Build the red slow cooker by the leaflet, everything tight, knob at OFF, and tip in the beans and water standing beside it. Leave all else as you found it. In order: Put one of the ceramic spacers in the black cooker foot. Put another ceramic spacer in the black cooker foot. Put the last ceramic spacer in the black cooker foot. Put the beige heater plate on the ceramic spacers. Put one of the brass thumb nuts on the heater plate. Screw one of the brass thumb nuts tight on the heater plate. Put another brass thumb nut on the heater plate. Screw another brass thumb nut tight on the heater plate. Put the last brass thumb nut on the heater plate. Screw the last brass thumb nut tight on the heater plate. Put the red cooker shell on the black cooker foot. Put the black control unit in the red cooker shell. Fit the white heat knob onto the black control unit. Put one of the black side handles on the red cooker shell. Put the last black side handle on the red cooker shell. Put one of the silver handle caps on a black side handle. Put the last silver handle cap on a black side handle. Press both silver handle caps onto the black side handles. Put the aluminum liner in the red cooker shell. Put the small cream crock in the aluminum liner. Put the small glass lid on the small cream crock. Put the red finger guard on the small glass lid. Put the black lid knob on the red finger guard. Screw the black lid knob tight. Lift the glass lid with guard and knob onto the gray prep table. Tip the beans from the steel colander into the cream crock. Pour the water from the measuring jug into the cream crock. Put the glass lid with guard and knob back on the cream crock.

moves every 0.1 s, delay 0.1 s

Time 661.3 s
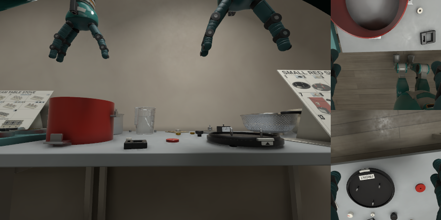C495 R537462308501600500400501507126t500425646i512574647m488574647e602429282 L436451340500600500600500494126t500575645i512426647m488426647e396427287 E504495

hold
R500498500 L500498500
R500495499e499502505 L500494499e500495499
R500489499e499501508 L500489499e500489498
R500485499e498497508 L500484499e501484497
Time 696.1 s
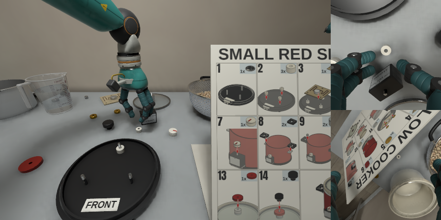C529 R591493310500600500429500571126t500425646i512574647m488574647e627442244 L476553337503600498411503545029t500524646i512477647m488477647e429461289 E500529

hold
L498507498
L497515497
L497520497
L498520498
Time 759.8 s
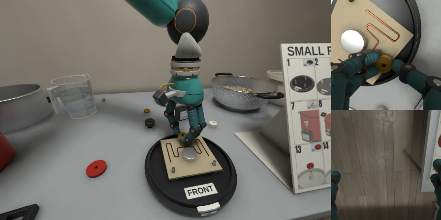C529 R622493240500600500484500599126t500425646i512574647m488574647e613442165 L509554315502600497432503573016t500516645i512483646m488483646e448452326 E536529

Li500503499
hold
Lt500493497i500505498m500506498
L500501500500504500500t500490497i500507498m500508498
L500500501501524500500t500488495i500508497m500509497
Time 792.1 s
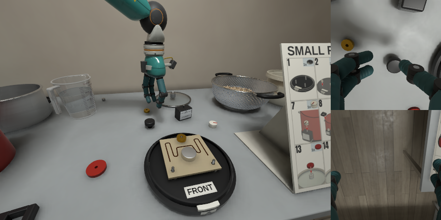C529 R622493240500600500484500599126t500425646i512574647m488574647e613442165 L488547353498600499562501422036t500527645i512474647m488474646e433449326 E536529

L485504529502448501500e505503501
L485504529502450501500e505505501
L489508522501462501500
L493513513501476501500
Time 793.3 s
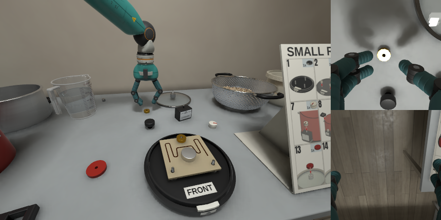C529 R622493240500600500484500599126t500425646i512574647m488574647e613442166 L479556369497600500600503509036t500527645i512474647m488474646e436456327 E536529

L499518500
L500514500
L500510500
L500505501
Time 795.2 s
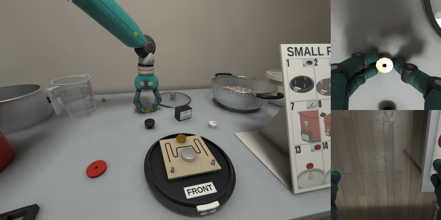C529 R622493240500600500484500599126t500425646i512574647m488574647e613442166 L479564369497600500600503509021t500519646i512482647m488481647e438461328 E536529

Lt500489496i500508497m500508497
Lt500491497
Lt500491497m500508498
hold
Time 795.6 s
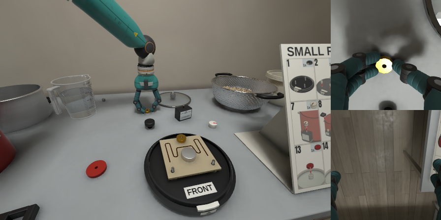C529 R622493240500600500484500599126t500425646i512574647m488574647e613442166 L479564369497600500600503509017t500517645i512484646m488482646e438461328 E536529

hold
L499492499
L499482498500498501500
L502475496500493500500t500493498i500505499m500507498
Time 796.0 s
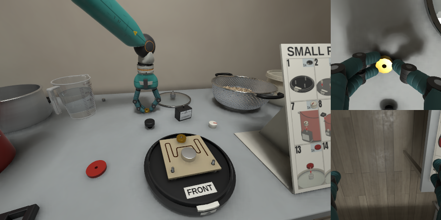C529 R622493240500600500484500599126t500425646i512574647m488574647e613442165 L479561369497600500599503510017t500517645i512484646m488482646e436459327 E536529

L504476492500485500500t500495498i500504499m500506498
L504480489500470500500e498479497
L505486487500457499500t500494498e501480497
L506490485500451499500t500493498e496488498
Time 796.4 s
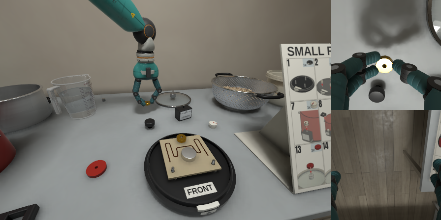C529 R622493240500600500484500599126t500425646i512574647m488574647e613442166 L481552364498600499587502549017t500518645i512484646m488482646e435450326 E536529

L507491484501450500500t500492498i500505499m500507498e494491497
L506493482500450500500t500491497i500506498e494493498
L507491482500450499500m500508497e496492498
L506494481499449500500t500490496i500507497m500509497e497490497
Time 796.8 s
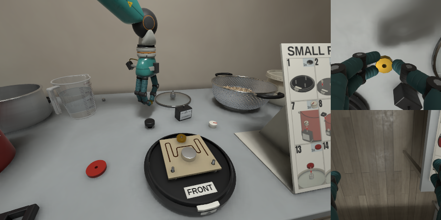C529 R622493240500600500484500599126t500425646i512574647m488574647e613442165 L483549358499600499541501591017t500517645i512484646m488482646e433447325 E536529

L507491482499449500500i500507498e495492497
L507493482499450500500e496495498
L507493482499449500500
L507492482499449500500e496494498
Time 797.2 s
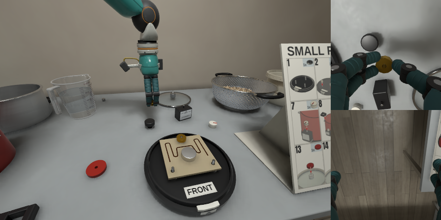C529 R622493240500600500484500599126t500425646i512574647m488574647e613442165 L487545349501600499459501591016t500517645i512485646m488482646e432443324 E536529

L506492482498451500500
L505494485498456500500
L505494488499464500500
L503497492499478500500
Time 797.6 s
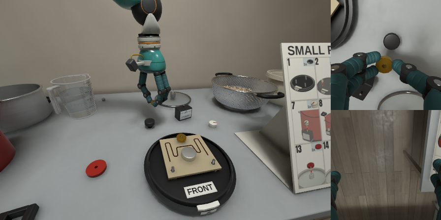C529 R622492240500600500484500599126t500425646i512574647m488574647e613442165 L489542343503600498413503549016t500517645i512485646m488482646e431440323 E536529

Lt500491497i500506498
Lt500493498i500505499m500507498
Lt500495498i500504499m500506498
hold
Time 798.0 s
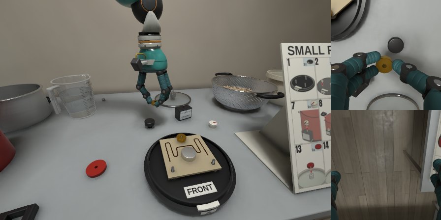C529 R622493240500600500484500599126t500425646i512574647m488574647e613442165 L490542342503600498409504542017t500517645i512485646m488482646e431439323 E536529

B500499501
Li500503499m500505499 B501497503
B502494506
Lt500493498i500504498m500506498 B502491510
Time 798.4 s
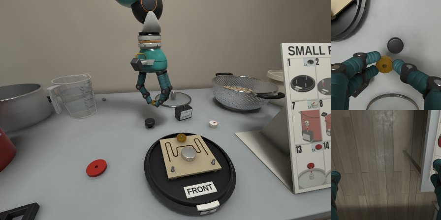C529 R622492240500600500484500599126t500425646i512574647m488574647e613442165 L490542342503600498410504542017t500518645i512484646m488482646e431439323 E536529

B502489512
Lt500494498 B503486514
Li500504499 B504484517
B504482520
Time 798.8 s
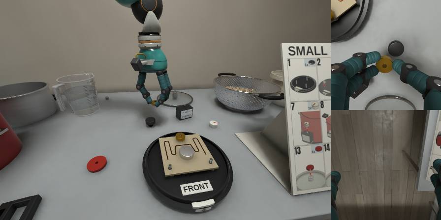C529 R622492240500600500484500599126t500425646i512574647m488574647e613442166 L490542342503600498410504543017t500518645i512485646m488483646e431439323 E536529

B505480522
B505477524
B506475527
B507474529
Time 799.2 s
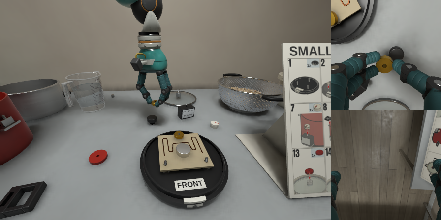C529 R622492240500600500484500599126t500425646i512574647m488574647e611442165 L490542342503600498410504543017t500518645i512484646m488483646e431439324 E536529

B507472531
B507470532
B508468534
B509466536
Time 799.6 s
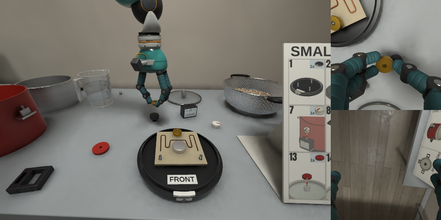C529 R622492240500600500484500599126t500425646i512574647m488574647e613442166 L490542342503600498410504543017t500518645i512484646m488483646e431439323 E536529

B509465538
B509464539
B509463540
B509462541
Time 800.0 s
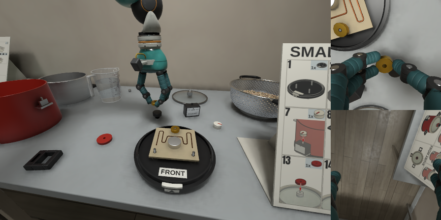C529 R622493240500600500484500599126t500425646i512574647m488574647e610442164 L490542342503600498410504543017t500518645i512484646m488483646e431439325 E536529

B510461542
B510460543
B510460544
B510460544
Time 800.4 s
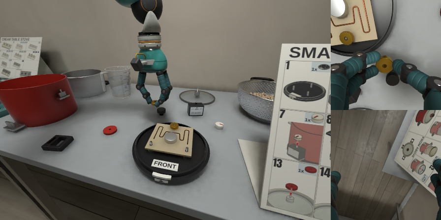C529 R622493240500600500484500599126t500425646i512574647m488574647e610442164 L490542342503600498410504543017t500518645i512484646m488483646e431439325 E536529

B511460544
B511460543
B511460543
B510460544
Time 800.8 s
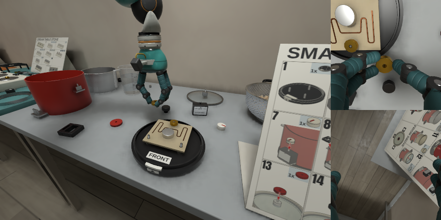C529 R622493240500600500484500599126t500425646i512574647m488574647e610442164 L490542342503600498410504543017t500518645i512484646m488483646e431439325 E536529

B510460544
B510461543
B510462541
B509462540
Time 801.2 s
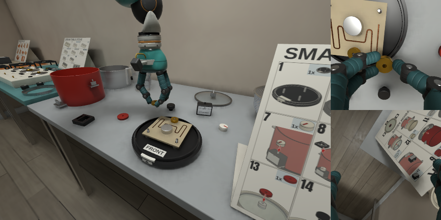C529 R622493240500600500484500599126t500425646i512574647m488574647e610442165 L490542342503600498410504543017t500518645i512484646m488483646e431439325 E536529

B509463539
B509465538
B508467536
B508468535
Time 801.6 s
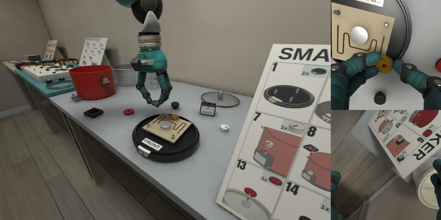C529 R622493240500600500484500599126t500425646i512574647m488574647e613442166 L490542342503600498410504543017t500518645i512484646m488483646e431439323 E536529

B508469533
B507470532
B507473530
B506475528
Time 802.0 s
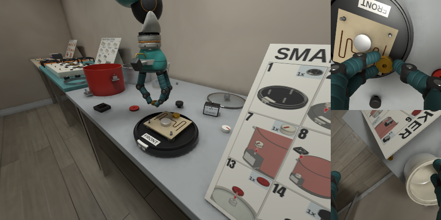C529 R622493240500600500484500599126t500425646i512574647m488574647e612442166 L490542342503600498410503543017t500518645i512484646m488483646e431439323 E536529

B506476526
B505478523
B504481520
B504483518
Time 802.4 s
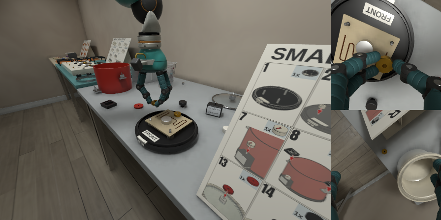C529 R622493240500600500484500599126t500425646i512574647m488574647e611442165 L490542342503600498410504543017t500518645i512484646m488483646e431439324 E536529

B503486516
B503488513
B502491510
B502493508
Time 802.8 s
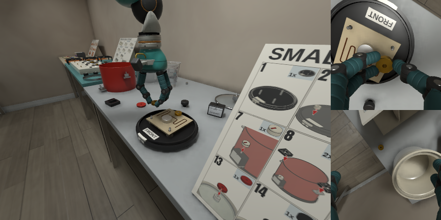C529 R622493240500600500484500599126t500425646i512574647m488574647e612442165 L490542342503600498410504543017t500518645i512484646m488483646e431439323 E536529

B501495505
hold
hold
hold
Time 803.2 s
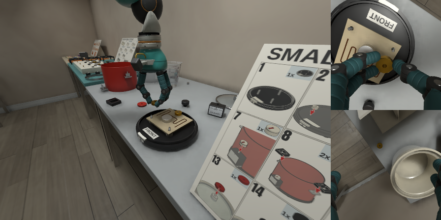C529 R622493240500600500484500599126t500425646i512574647m488574647e613442166 L490542342503600498410503543017t500518645i512484646m488483646e431439323 E536529

hold
hold
hold
L498505501
L496510503500501500500
